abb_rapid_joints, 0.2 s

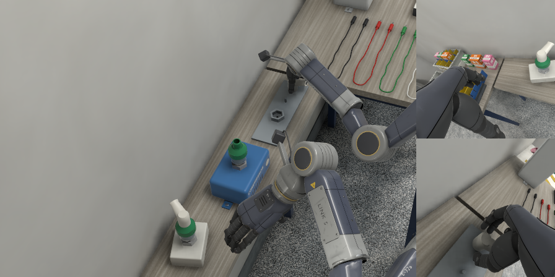R joints -21 53 59 71 -68 -71 54, 580 -400 34, 14 1 -99, 9 -100 0, 44, tips 15 17 124, 24 77 125, 6 76 125, -10 40 66, -21 39 60. L joints 56 97 -66 110 65 -106 86, 481 270 275, 7 -4 -100, -77 -63 -3, 96, tips 15 12 123, 21 -106 124, 4 -106 125, -13 -107 122, -28 -104 102. Torso joints 584. Base. Camera 185 1020 1497, 29 -59 -75, -94 -33 -11
T_ROB_R: MoveAbsJ [-20.6,53.1,59.2,71.1,-68.3,-71.5,54.1], vmax, fine, tool0;
T_ROB_R: g_MoveTo 44.4;
T_ROB_R: Set_thumb [15.0,17.3,124.2];
T_ROB_R: Set_index [23.8,76.7,125.3];
T_ROB_R: Set_middle [6.3,76.5,125.1];
T_ROB_R: Set_ring [-9.9,40.2,66.0];
T_ROB_R: Set_little [-21.5,39.0,59.6];
T_ROB_L: MoveAbsJ [56.3,97.0,-66.2,109.9,64.8,-106.0,85.7], vmax, fine, tool0;
T_ROB_L: g_MoveTo 96.0;
T_ROB_L: Set_thumb [15.0,12.0,123.1];
T_ROB_L: Set_index [21.1,-105.6,124.2];
T_ROB_L: Set_middle [4.0,-106.2,125.3];
T_ROB_L: Set_ring [-12.6,-106.9,121.5];
T_ROB_L: Set_little [-28.2,-104.4,102.2];
Set_torso [583.9];
Set_base [0.0,0.0,0.0];

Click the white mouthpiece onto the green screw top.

T_ROB_R: g_MoveTo 27.7;
T_ROB_R: Set_thumb [14.9,29.3,124.2];
T_ROB_R: Set_index [23.8,64.7,125.3];
T_ROB_R: Set_middle [6.3,64.5,125.1];
T_ROB_R: Set_ring [-10.0,40.2,66.3];
T_ROB_R: Set_little [-21.2,39.0,59.9];
